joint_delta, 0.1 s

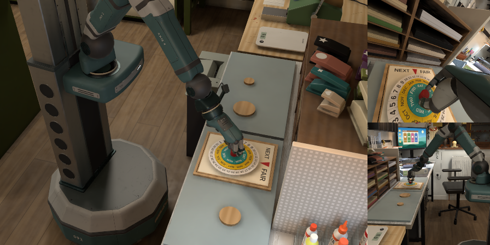R joints 17 29 110 1 19, 627 -149 59, 13 17 -98, 84 -54 2, 13, tips 15 27 124, 15 66 125, 7 45 63. Torso joints 488. Camera 853 -1060 1002, -30 68 -67, 92 40 0

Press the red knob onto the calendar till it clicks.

R500464511515488534t500476500i500524500m500500506
